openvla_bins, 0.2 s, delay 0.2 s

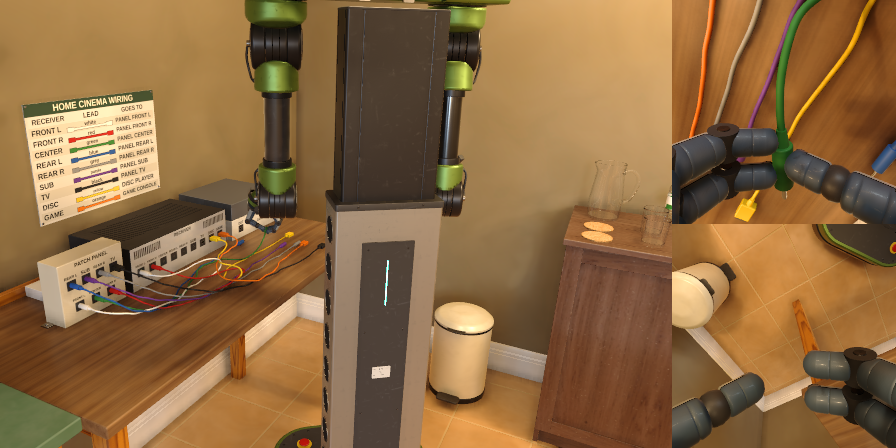R 328 -131 1860, -14 90 42, -77 17 -61, 23, tips 0 -20 129, 12 20 131, -12 19 130. L -233 27 1884, 7 89 44, -99 0 15, 3, tips 0 9 126, 12 -12 130, -12 -11 130. Base. Camera 726, 3 -94 -33

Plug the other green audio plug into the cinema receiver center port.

128 128 128 128 128 128 45 128 128 128 128 128 128 128 128 128 105 136 97 129 90 114 0 128 128 128 128 128 128 128 128 128 128 128 128
